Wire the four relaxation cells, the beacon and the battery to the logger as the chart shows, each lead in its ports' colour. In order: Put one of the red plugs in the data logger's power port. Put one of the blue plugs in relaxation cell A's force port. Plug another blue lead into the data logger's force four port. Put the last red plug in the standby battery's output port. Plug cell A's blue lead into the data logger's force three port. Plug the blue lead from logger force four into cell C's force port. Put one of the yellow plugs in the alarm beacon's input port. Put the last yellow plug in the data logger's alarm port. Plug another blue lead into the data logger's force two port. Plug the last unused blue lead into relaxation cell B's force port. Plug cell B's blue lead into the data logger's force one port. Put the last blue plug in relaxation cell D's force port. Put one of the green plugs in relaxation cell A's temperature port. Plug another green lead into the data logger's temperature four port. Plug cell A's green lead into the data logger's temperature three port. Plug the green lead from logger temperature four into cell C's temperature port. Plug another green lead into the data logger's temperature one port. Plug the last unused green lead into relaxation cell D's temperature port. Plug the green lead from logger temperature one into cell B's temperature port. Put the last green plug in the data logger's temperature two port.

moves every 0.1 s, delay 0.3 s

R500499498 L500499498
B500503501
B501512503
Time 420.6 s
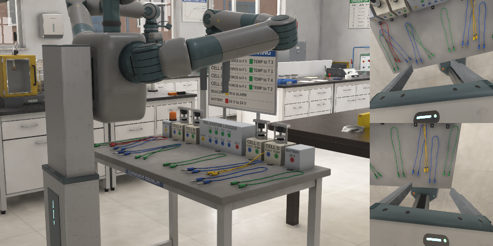C510 R527552720500600500553500415128e576497651 L462539811500600500553500415128e378465824

B502525505
B502537508
L495502506 B502546510
B503553512
R497499501 B503559513
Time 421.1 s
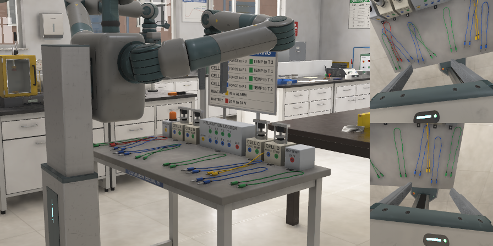C510 R524552725499600500554501416128e573497657 L459539816500600500554501416128e375464828

B503561513
B503560513
B503556513
B503550512
B502542509
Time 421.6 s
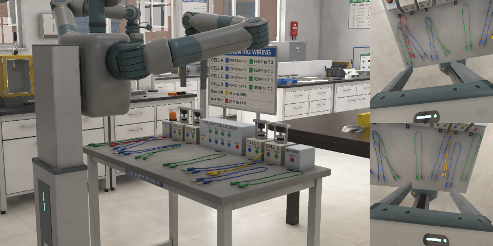C510 R506552758500600500558500418128e560497689 L436539845500600500558500418128e354465851

B502532507
B501521505
hold
hold
hold
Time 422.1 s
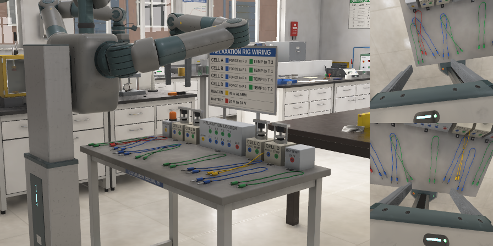C510 R491551781500600499561499421128e547497716 L418539866500600499561499421128e335464870

hold
hold
hold
hold
hold
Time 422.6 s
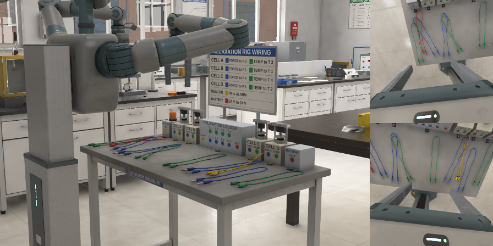C510 R491552781500600500561500421128e546497718 L418539865500600500561500421128e333464871

hold
hold
L500499499
L500500502501500499500
L502501505502500497500
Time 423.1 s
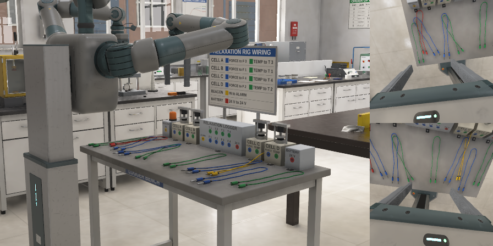C510 R491552782500600500561500421128e545497718 L417539866500600500561500421128e333465872

L505501508503501496500
L508501511504501494500e497503500
L511502515505501493500e496503500
L513502519507502491500e494504500
L515501522508502490500e492506501
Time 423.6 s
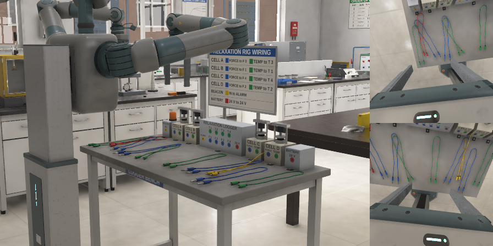C510 R491552782500600500561500421128e545497719 L419540868503600502560500420128e332466872

L517500526510503488500e491508501
L519499528511504486500e490509500
L521498531512505485500e488511500
L523495533514506484500e487512501
L524493534515507483500e487514501
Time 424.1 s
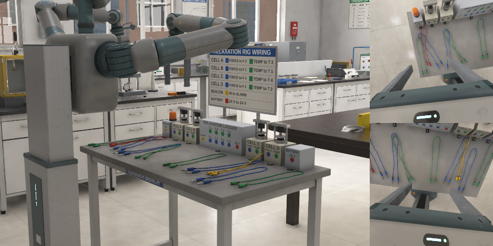C510 R491552782500600500561500421128e545497718 L424541877516598511558500419128e329468872

L525490534516508483500e486515501
L526487534518509482500e486517501
L527482533519510481500e485519501
L528479530520512481500e486520502
L529475526522514480500e486522502
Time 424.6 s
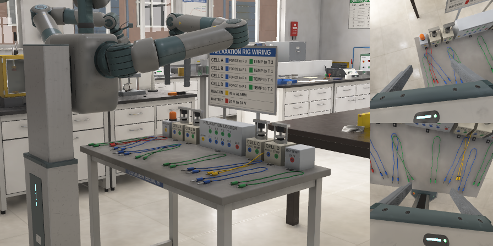C510 R491552782500600500561500421128e545497718 L434539891539588526551503414128e323473872

L529471521523516480500e485523502
L528467516525518480500e485524501
L527464509527519481500e486526502
L526462501528521481500e487527502
L524461492529522482500e487527502
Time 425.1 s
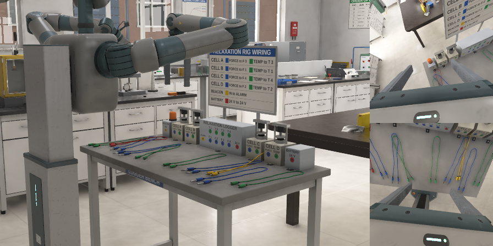C510 R491552782500600500561500421128e545497718 L445531903565565539537517409128e317481872

L522461483531524483500e489529503
L519463474532526484500e490530503
L516467464534527485500e492532504
L512473455535528485500e494533504
L509480446536529487500
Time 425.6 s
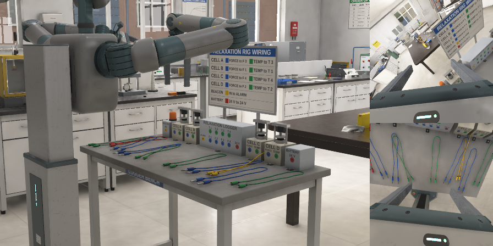C510 R491552782500600500561500421128e545497718 L456516903589531534517547413128e311490872

L504489438536530489500
L500498432537531490500
L495508428537532491500e500532506
L490519426537533493500e504531507
L486531426538533495500e505528507
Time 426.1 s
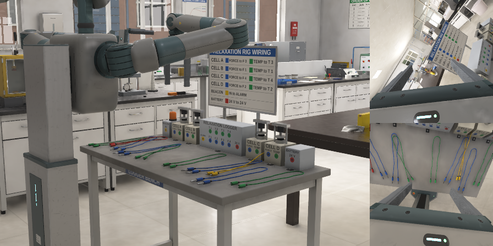C510 R491552782500600500561500421128e545497718 L460507884600504504499582442128e308502873

L481542428538533497500e508528509
L476553432538533498500e509527509
L472560438538534499500
L469568445537533501500
L466573454537533503500e514527510
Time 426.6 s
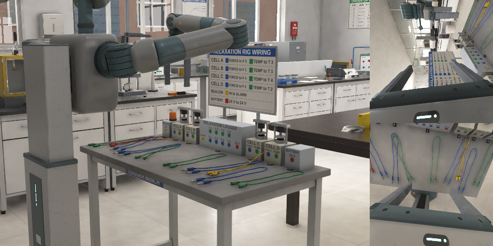C510 R491552782500600500561500421128e545497718 L456517855592505461492600494128e309513876

L464576465536532504500e516525510
L463577475536531505500e518523510
L462578485535530506500e519521510
L463575496535529508500e520519511
L463572505534528509500
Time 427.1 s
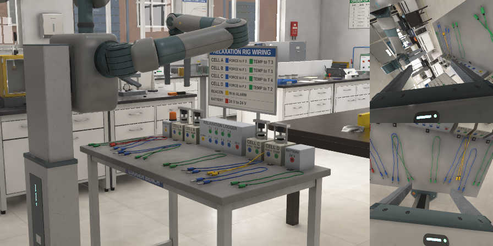C510 R491552782500600500561500421128e545497718 L444545836567534434501589546128e313523879

L465567514533526510500
L467561522531524510500e523514510
L469554528530523510500
L471547533529521510500
L473541536528519511500e521510508
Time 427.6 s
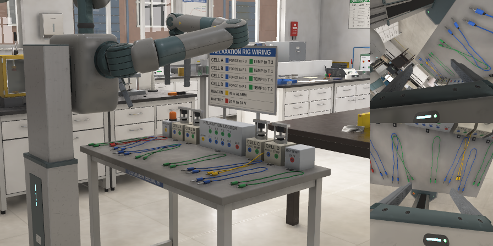C510 R491552782500600500561500421128e545497718 L430574836536570438518560578128e320529882

L476534538527517511500e520508508
L479527540525515511500e520506508
L482521539524514510500e519507507
L485515538522512509500e518506506
L487511535520511509500e518505506
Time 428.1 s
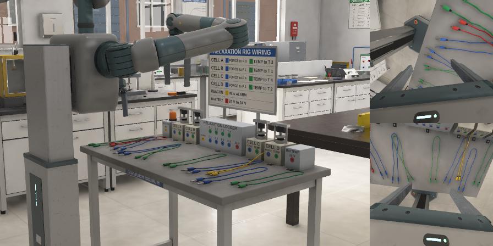C510 R491551782500600500561500421128e545497718 L419593850510592463535531588128e327533885

L489507533518509508500e515504505
L490504530516508507500e514503504
L492501526514506507500e512500505
L493500522512505506500e511501504
L495498518510504505500
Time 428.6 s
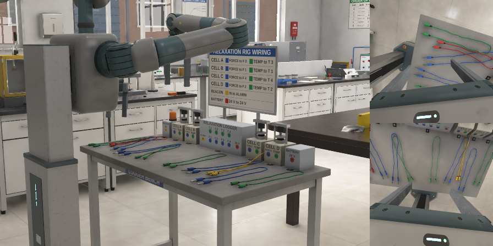C510 R491552782500600500561500421128e545497718 L413598864496599488546512588128e333535887

L496498514508503504500
L497498509506502503500
L498499505
hold
L500499500501501500500
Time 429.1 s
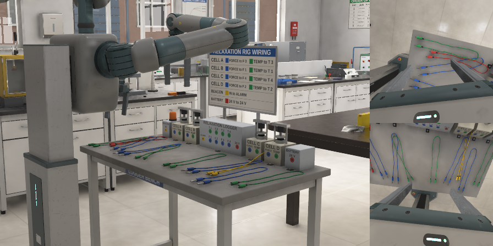C510 R491552782500600500561500421128e545497718 L411599874488599505552502586128e336535888

hold
hold
hold
hold
hold
L499498498
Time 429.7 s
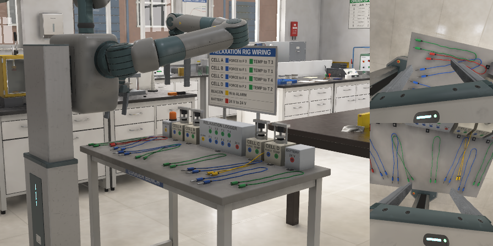C510 R491552782500600500561500421128e545497718 L410599875487599508553500585128e337535889

L499498497
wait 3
R502502497501504500500 L499500499501498500497
R504505494501509499490 L499502499501496500490
R509512489501520499500 L498505500501491501500
R514519484501530498485 L498508501501487501486
